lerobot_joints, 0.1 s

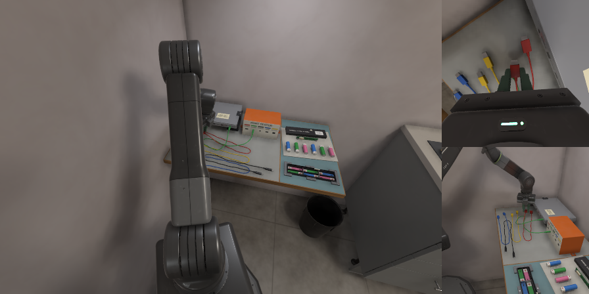R joints 9 58 67 12 47 -55, 678 -130 845, 16 13 -98, 62 -78 0, 19. Torso joints 473. Camera -89 -22 1516, 67 -18 -72, -26 -97 0
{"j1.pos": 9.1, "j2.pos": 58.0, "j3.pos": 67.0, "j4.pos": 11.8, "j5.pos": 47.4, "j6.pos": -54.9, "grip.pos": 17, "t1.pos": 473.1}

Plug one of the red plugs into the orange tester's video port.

{"j1.pos": 10.9, "j2.pos": 53.7, "j3.pos": 70.0, "j4.pos": 10.3, "j5.pos": 47.5, "j6.pos": -46.5, "grip.pos": 0, "t1.pos": 473.1}
